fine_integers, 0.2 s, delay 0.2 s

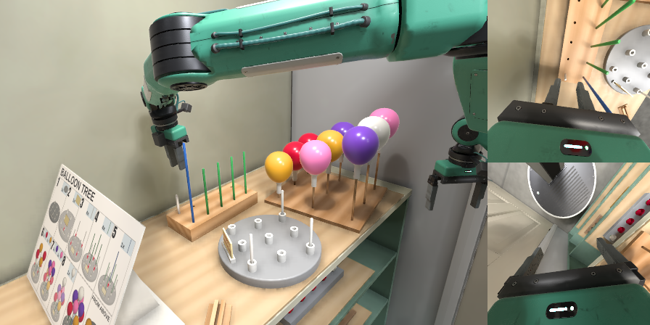R 202 -99 121, 0 0 -100, 50 87 0, 110. L 694 480 218, 2 -13 -99, -96 -28 2, 33. Base. Camera -136 722 569, 80 -45 -39, -51 -86 -5
20234,-9890,12149,8136,30315,-15,11000,69432,47962,21792,24386,-18220,1390,3260,0,0,0

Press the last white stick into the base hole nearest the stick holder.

20258,-9888,12137,8137,30319,-18,11000,69375,49572,15715,23303,-18995,2332,3260,-3,2,4
